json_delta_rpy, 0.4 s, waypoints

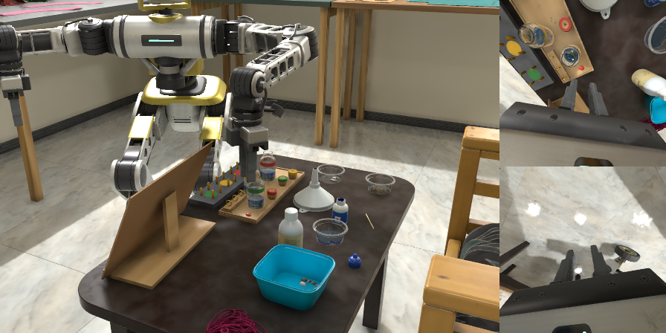R 361 -339 173, 0 -1 -100, -86 -51 0, 30. L 554 281 115, 1 0 -100, 88 48 0, 22. Base. Camera 1608 360 586, -92 -7 -39, -7 100 -1

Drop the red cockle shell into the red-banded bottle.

{"right": {"position": {"x": 0.1, "y": 0.7, "z": -0.3}, "rotation": {"roll": 0.2, "pitch": 0.0, "yaw": -0.3}}, "left": {"position": {"x": -4.3, "y": 0.7, "z": -18.9}, "rotation": {"roll": -0.2, "pitch": 0.0, "yaw": 30.2}, "grip": 0.18}}
